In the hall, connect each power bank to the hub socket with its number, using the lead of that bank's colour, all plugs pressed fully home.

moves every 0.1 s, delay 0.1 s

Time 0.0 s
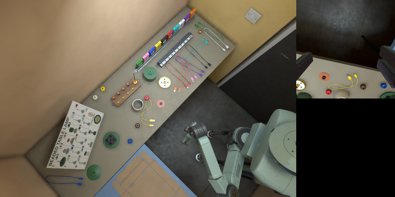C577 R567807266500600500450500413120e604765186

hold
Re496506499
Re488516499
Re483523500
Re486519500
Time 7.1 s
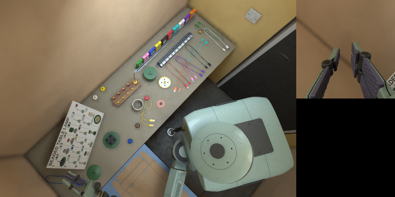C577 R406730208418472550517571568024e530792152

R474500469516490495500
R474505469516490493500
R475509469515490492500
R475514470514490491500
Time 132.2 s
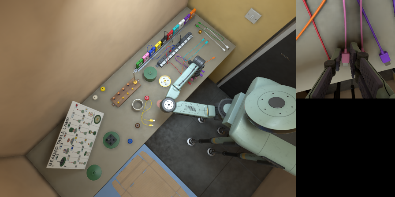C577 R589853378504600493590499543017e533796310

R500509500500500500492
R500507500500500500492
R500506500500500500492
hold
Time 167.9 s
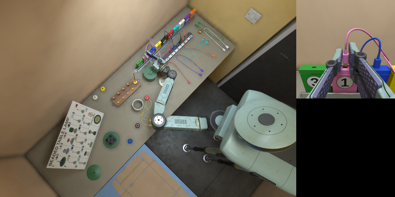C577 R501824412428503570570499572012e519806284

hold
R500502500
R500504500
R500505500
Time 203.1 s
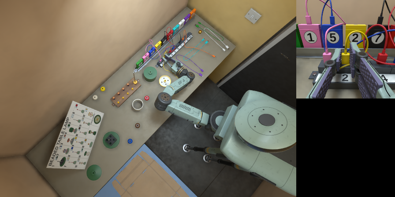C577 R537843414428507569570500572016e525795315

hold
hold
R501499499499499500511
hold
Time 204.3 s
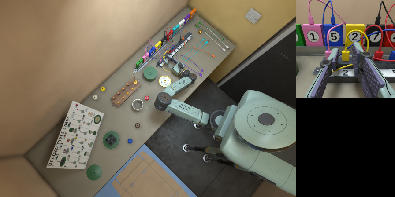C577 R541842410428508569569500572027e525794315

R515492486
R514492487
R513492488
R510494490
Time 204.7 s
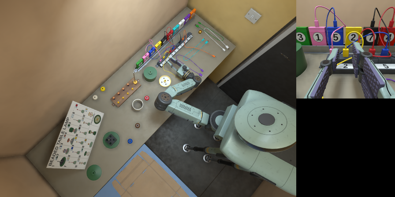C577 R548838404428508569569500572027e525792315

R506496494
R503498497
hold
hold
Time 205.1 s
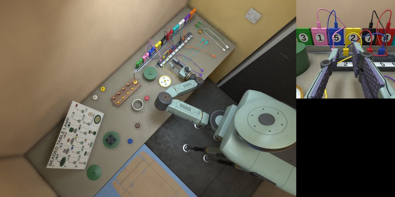C577 R550836401428508569569500572027e525792315

hold
R504500498499500496497
R508500496497500491500
R510500493496499486500
R512500491495499483500
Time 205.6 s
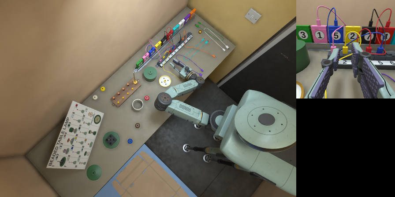C577 R552836400429517568569496572024e524793313

R514500491494498483500
R513500491494497483500
R514500491495497483500
R514500490494497483500e499506496
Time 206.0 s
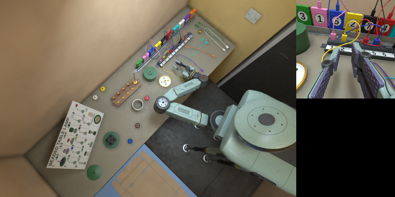C577 R558836396434541564564485576024e523798309

R513500490494497484500e501492498
R513500491494496484500e501483499
R514499491493495484500e501476499
R515500490493495483500e503476498
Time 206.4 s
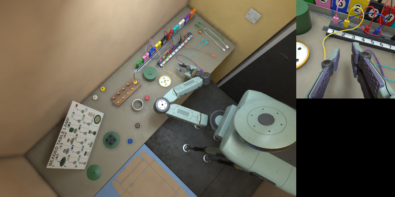C577 R564836392444561555555477581024e523792308

R514500491493494484500e501488499
R514499491492494484500e500500501
R514500490492494484500e501495499
R514500490492494484500e502490498
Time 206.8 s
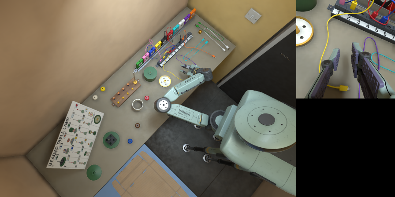C577 R570836388455577545543475587024e524789308

R514499490492493485500e501498501
R514499490492493486500e500505503
R514500491491493486500
R514499491491493486500
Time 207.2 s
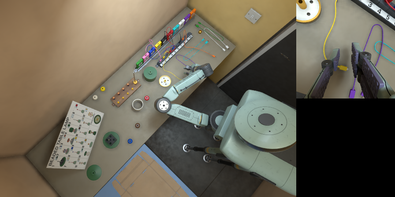C577 R577835383472592529526478594024e524788309

R514499490490493486500e501494500
R514499490490493487500e501490499
R514499490490492487500e501499502
R514499490490492487500e500506503
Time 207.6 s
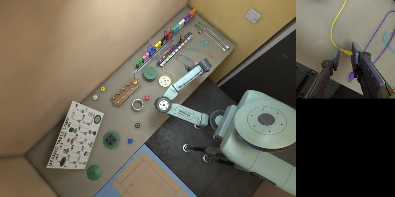C577 R583835378490599512512489599024e524787309

R511499492491494490500
R508499495493496493500
R504500498
R501500499499499499500
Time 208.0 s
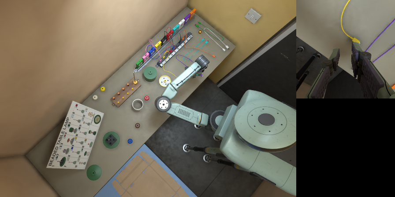C577 R587834376502600501503499600024e524789311

hold
R500500500
hold
R500502502500495500500
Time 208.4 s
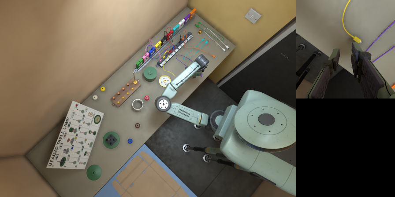C577 R588834375503600500502500600024e524789311

R500503504500490500500
R500503506500486500500
R500503507500482500500
R500503507500481500500e502493502
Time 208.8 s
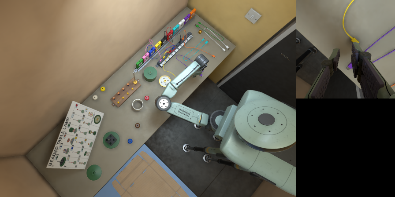C577 R588836378503600500481500598024e525789312

R500504507500481500500
R501504507500481500500
R501504508500480500500
R500503508500481500500
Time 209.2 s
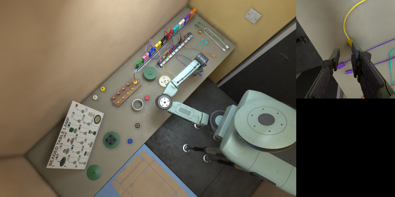C577 R588838381503600501453500588024e526787314

R500504507501481500500
R500504507501481500500e502494502
R500503507500482500500e503492503
R500503506500485500500
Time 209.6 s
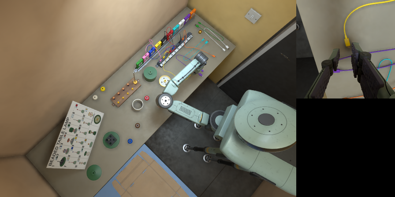C577 R588839384502600502430500571024e527784315

R500502504500489500500
R500501502
R500500500500499500500
R500500500
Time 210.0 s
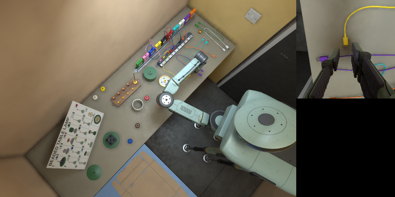C577 R588840385502600502423500564024e527784316

hold
R500503499500499500500
R495516492500496500500
R490530487500492500500
R492531490
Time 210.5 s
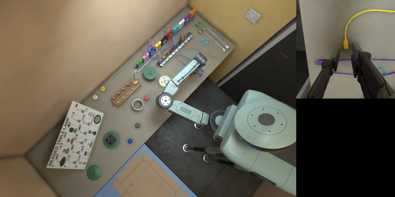C577 R586847382502600502419500559024e525788312

R498524496e497508496
R500515499
R500507501
R500505500
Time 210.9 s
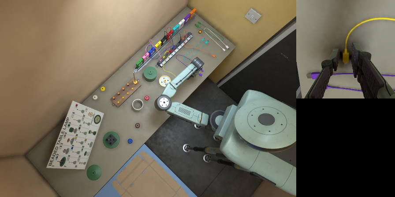C577 R585854381502600502419500558024e524790312

R500503500
R500502500
R500502500500500500476
hold
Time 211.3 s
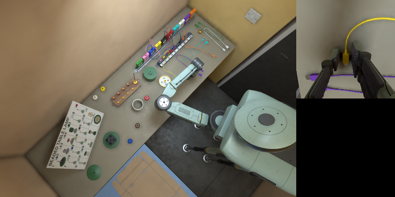C577 R585855381502600503418500558023e524790312

hold
hold
hold
hold
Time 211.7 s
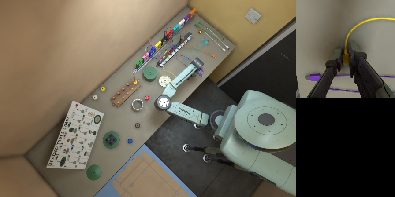C577 R585855381501600503418500558013e524791312

hold
hold
hold
hold
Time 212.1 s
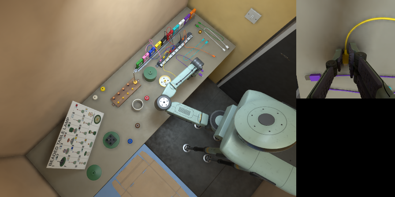C577 R585855381501600503418500558012e524791312

R500492499
R500482499
R500472500
R500467501501501501500
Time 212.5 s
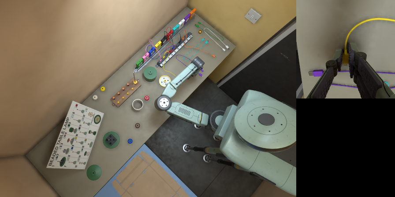C577 R585847381502600503418500558012e525788311

R499469503503505504500e504479499
R497471505506511508500
R496472505508514510500
R496472505508514511500
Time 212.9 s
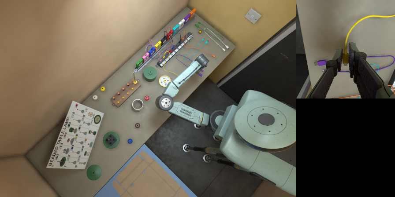C577 R584834383493599511428487568012e526779310

R495472506507513512500
R494473507506513512500
R492474509506514512500e506481496
R490474509505513512500
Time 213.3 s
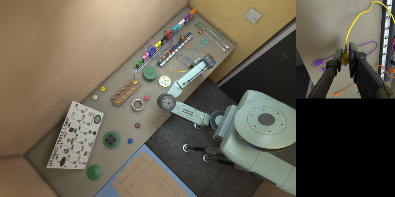C577 R582824385481596522444471578012e528773310

R488474510505513513500
R487477511505513514500
R486478512504512514500e500499501
R485479512503511514500e499504503
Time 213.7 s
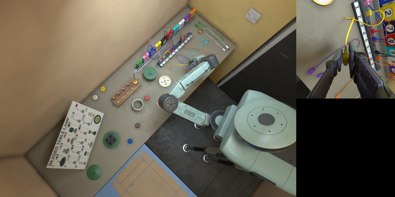C577 R576812390468588535469456584012e530767307

R483481513503511514500
R482481514503511515500
R482481514503511515500
R481483515503511516500e499500497
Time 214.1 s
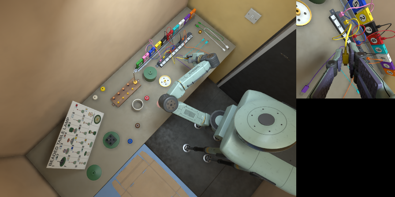C577 R568803397455577546498447585012e531765306

R480487516502510516500e496508501
R479491517502509517500
R479497517501509517500e498504498
R480504516501509517500e494515501
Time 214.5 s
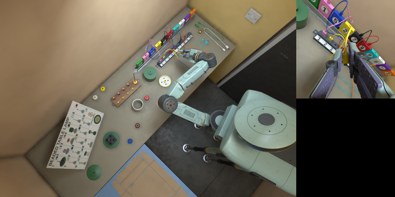C577 R559798404445563555523448582012e529767306

R482513515501508517500e494515501
R485519513501507517500
R485520513500507518500e498507502
R485518514500507518500e496515505
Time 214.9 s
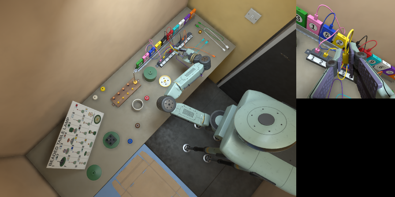C577 R551805411437547562545457578012e528772307

R483516516500506518500e497514506
R482514517499505518500
R481511518499505518500
R481509518499504518500
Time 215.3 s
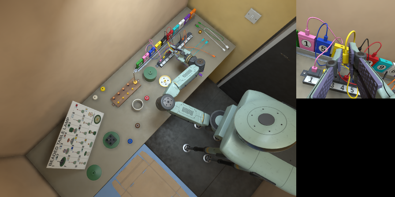C577 R543812418432529567561473574012e527776310

R481508518499503518500
R481507519499503518500
R480507519499502519500
R480507518499501518500
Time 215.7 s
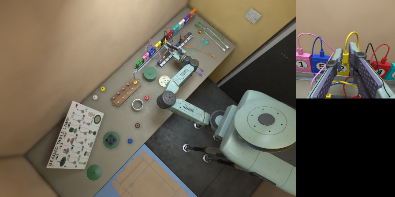C577 R536815426429513569569490572012e529776314

R483509516499501511500
R485511514
R486511513
R487512512e501507507
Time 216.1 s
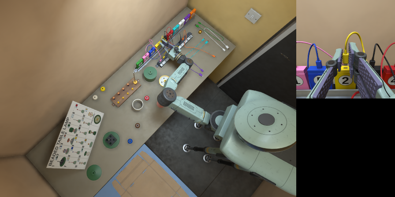C577 R528820433429504570570501571012e530780319

R491511509
R495509506
R497506502
hold
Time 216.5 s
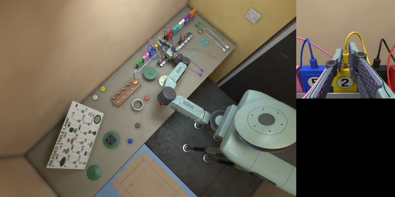C577 R525824436429504570570500571012e530782321

hold
R500499500
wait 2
R500501500
R500502500500499501500
R500504500
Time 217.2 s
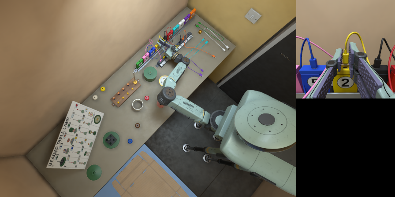C577 R525824436429504570570500572012e530783322

R500505501
R499505500
R499504500
R499507500500500499500
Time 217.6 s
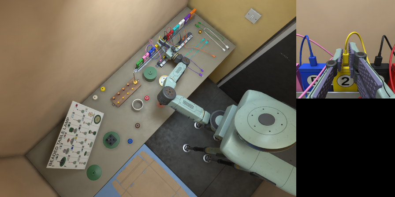C577 R525825436428503570570501572012e530784322

R500511500499500498500
R500514500498500498500
R500517500497500498500
R500520500496500497500
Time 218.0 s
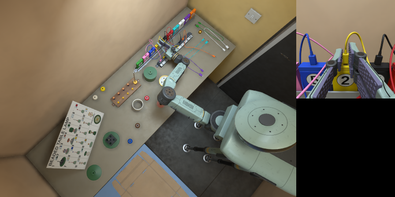C577 R525826436428502569569500572012e530785323

R500523500496500496500
R500521500
hold
hold
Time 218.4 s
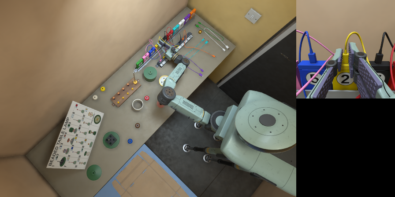C577 R525827436428501569569500572012e530786323

R500510500496500497500
R500501500498500499500
R500499500
hold
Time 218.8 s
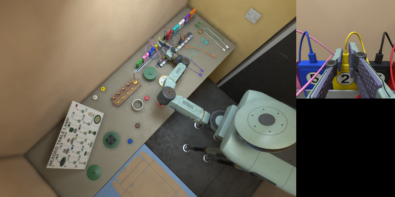C577 R525827436428502569569500572012e530786323

hold
R500499500500500500512
hold
hold
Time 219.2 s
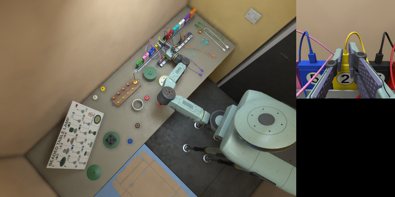C577 R525826436428503569569500572016e530785322

hold
R505499495e501494499
R515496486
R523493478497500497503
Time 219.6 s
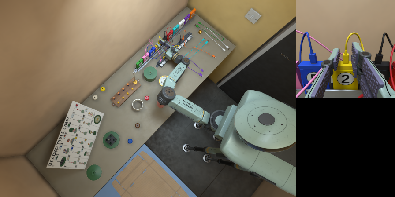C577 R525826436428503569569500572024e530784322

R527491473493500490500
R530489471490500485500
R535489472489500484500e494493481
R543487475489500483500e496501490
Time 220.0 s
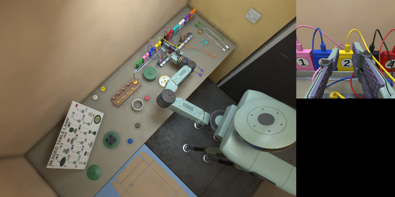C577 R534824424429518568569499573027e529778315

R538495476488498483500e500499498
R539502481488498483500e503497506
R541506485488498484500
R544508488488498483500
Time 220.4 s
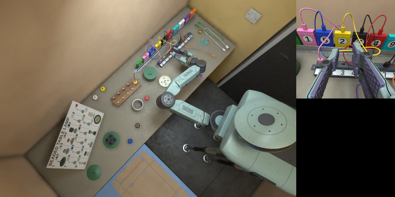C577 R555821413438549561567493574027e529777315

R544510490488498483500e511500523
R542511492488497484500e512498524
R544512492487497484500e512504526
R543513493488498485500e512510526
